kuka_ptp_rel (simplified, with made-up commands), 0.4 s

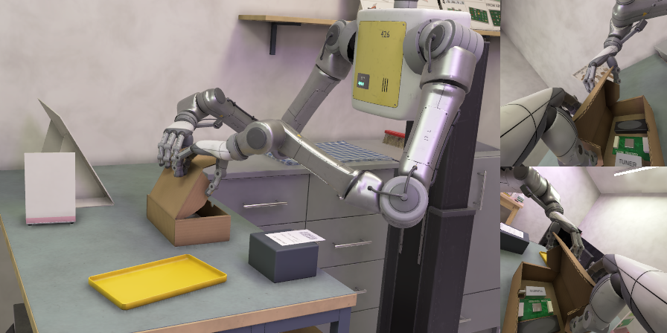R joints 15 24 -8 112 63 -65 -30, 619 -165 151, 23 37 -90, 52 73 44, 69, tips 12 9 134, 24 95 136, 6 94 135, -11 94 132. L joints 21 18 -35 112 29 -53 2, 609 -10 152, 26 -34 -90, -60 68 -43, 69, tips 12 -8 134, 24 -95 135, 7 -94 135, -11 -94 132. Torso joints 861. Base. Camera 1051 1382 522, -38 -90 -22, -93 37 6

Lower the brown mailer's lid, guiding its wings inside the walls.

R: PTP_REL {A1 -3.11, A2 1.78, A3 0.60, A4 -3.61, A5 13.49, A6 3.29, A7 -23.27}
R: GRIP(66.7)
R: SET_index({index_x 0.7, index_y -0.1, index_z -1.1})
L: PTP_REL {A1 -1.32, A2 6.91, A3 -5.82, A4 -1.40, A5 8.27, A6 15.19, A7 -14.79}
L: GRIP(66.8)
